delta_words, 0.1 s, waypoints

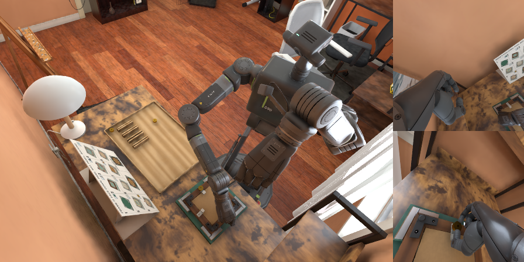R 224 1090 322, 0 100 0, 42 0 -91, 10, tips 17 29 107, 18 63 108, 7 44 66, -10 42 59, -22 41 53. L 175 524 258, 0 100 0, 75 0 66, 6, tips 17 -32 106, 18 -62 108, 6 -43 74, -10 -41 66, -22 -39 59. Base. Camera 1145, 7 81 59, 100 -8 0

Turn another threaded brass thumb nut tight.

R right 1 down 2 away 2 cw 30 close 10t502510495i502490495m500500498r500500499l500501499 L right 1 open 1t500500501i500500500m500500500r500499500l500500500 B500500501
